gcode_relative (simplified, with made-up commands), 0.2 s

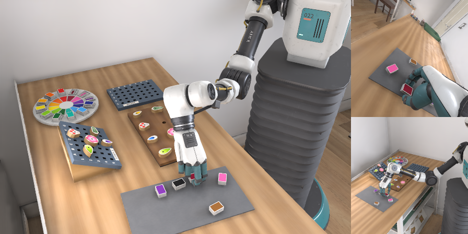R 635 -153 23, 0 0 -100, 68 73 0, 28, tips 15 25 125, 24 68 125, 6 69 125, -10 40 66, -21 40 60. Base. Camera 1245 121 703, -71 -39 -58, -49 87 1

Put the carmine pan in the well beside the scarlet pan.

G91 G1 X0.0 Y0.0 Z0.0 A0.0 B0.0 C0.0 S18.1
M100 (thumb) -0.1 3.1 0.0
M100 (index) 0.0 -2.0 0.0
M100 (middle) 0.0 -2.0 0.0
